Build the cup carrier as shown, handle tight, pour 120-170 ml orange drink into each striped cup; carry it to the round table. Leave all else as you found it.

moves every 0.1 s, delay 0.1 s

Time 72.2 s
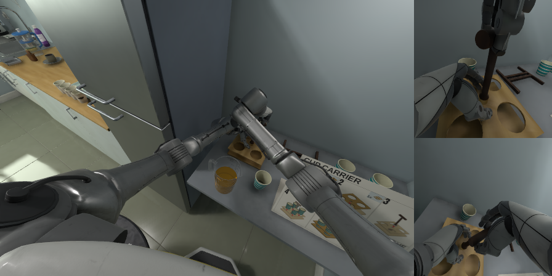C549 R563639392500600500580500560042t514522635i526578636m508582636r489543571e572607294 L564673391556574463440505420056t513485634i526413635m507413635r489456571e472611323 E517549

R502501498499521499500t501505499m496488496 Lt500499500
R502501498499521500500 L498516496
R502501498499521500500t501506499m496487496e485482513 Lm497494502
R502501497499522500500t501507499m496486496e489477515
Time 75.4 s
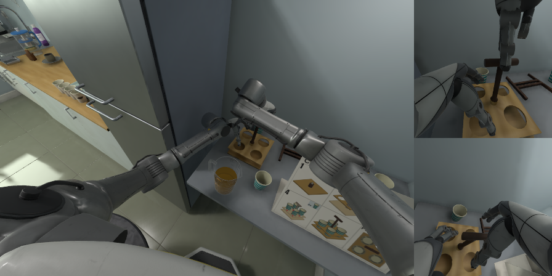C549 R564632390501600499587500549099t509494634i526609636m507609635r489544572e587588300 L550658390560578481455512411103t509511632i526392635m507391635r489456571e449626311 E517549

R500491499500483500500 L489486477508482501500e497523463
R498489502500482501500 L488486477508483501500e497518467
R497488508500482501500e507496499 L488487477508483501500e499515469
R496489516500484501500 L488486476509483501500e499513472
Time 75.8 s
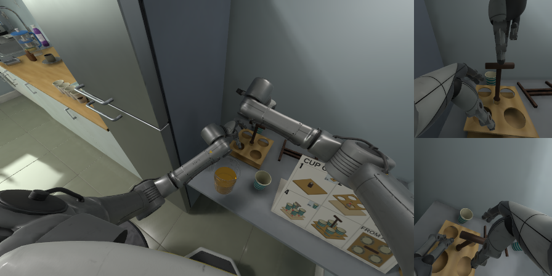C549 R563628391501600499569500572099t509494634i526609636m507609635r489544572e595585298 L544651381560580509482524405098t509506634i526392635m507391635r489456571e446638291 E517549

R494491524501487501500 L487484474510484502500e496511474
R494492523501491500500 L483480471512486502500e487508480
R496496512 L477475466514491502500e475506481
L473472462516496502500e470506475
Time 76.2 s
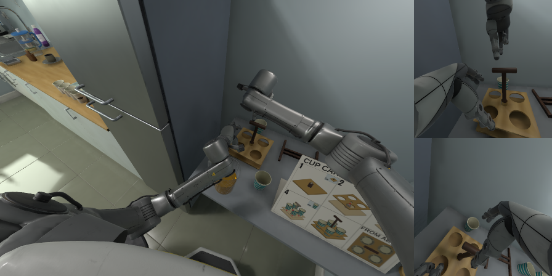C549 R561624400501600499556501583099t509494634i526609636m507609635r489544572e591581301 L537645372553579531501536407099t509506634i526392635m507391635r489456571e443642282 E517549

L472471460517501502500e471507467
L473473463516503503500e470505469
L477476469514504503500
L483483479511503502500
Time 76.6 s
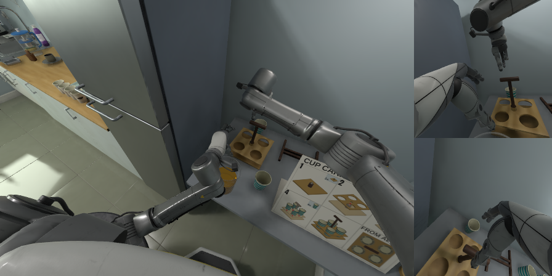C549 R561624401501600499556500583099t509494634i526609636m507609635r489544572e591581302 L526633357550571550501557418099t509507634i526392635m507391635r489456571e430645270 E517549

L492492489
hold
L501500499500501500500
hold
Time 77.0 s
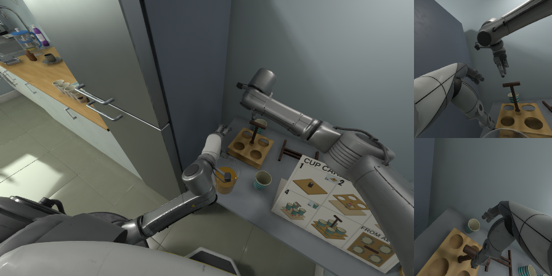C549 R561624401501600500556500583099t509494634i526609636m507609635r489544572e591581302 L521628352550567555498565424099t509507634i526392635m507391635r489456571e424644265 E517549

hold
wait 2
R500499498
L501500499
hold
